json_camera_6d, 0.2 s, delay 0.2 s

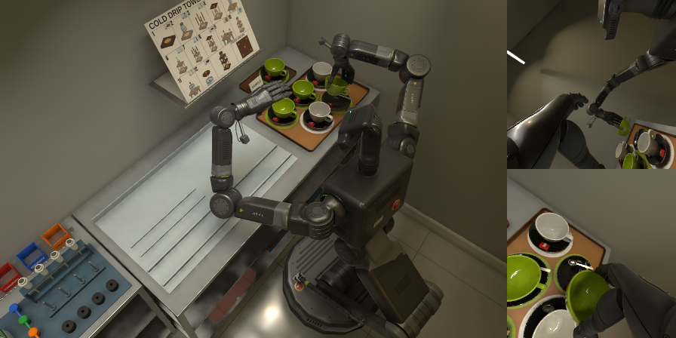R 373 -388 1643, -21 76 62, 73 -30 62, 96, tips 14 -8 124, 21 108 122, 4 104 126, -13 100 121, -28 100 104. L 76 -240 1321, 50 -16 85, -73 46 51, 96, tips 15 24 117, 21 -117 117, 3 -118 118, -12 -118 115, -28 -115 94. Base. Camera 1284, 0 -58 -81
{"right": {"position": [0.373, -0.388, 1.643], "rotation": [-0.652, -0.582, 0.486, 0.728, -0.302, 0.615], "gripper": 0.096, "thumb": [0.014, -0.008, 0.124], "index": [0.021, 0.108, 0.122], "middle": [0.004, 0.104, 0.126], "ring": [-0.013, 0.100, 0.121], "little": [-0.028, 0.100, 0.104]}, "left": {"position": [0.076, -0.240, 1.321], "rotation": [0.473, 0.874, -0.111, -0.727, 0.458, 0.512], "gripper": 0.096, "thumb": [0.015, 0.024, 0.117], "index": [0.021, -0.117, 0.117], "middle": [0.003, -0.118, 0.118], "ring": [-0.012, -0.118, 0.115], "little": [-0.028, -0.115, 0.094]}, "base": [0.000, 0.000, 0.000]}

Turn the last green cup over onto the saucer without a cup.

{"right": {"position": [0.409, -0.410, 1.680], "rotation": [-0.682, -0.590, 0.433, 0.731, -0.528, 0.433], "gripper": 0.084, "thumb": [0.013, 0.016, 0.127], "index": [0.019, 0.092, 0.126], "middle": [0.006, 0.089, 0.126], "ring": [-0.013, 0.098, 0.122], "little": [-0.028, 0.101, 0.105]}, "left": {"position": [0.076, -0.240, 1.321], "rotation": [0.473, 0.874, -0.111, -0.726, 0.459, 0.512], "gripper": 0.096, "thumb": [0.015, 0.023, 0.116], "index": [0.021, -0.117, 0.118], "middle": [0.004, -0.118, 0.118], "ring": [-0.012, -0.118, 0.115], "little": [-0.028, -0.115, 0.094]}, "base": [0.000, 0.000, 0.000]}
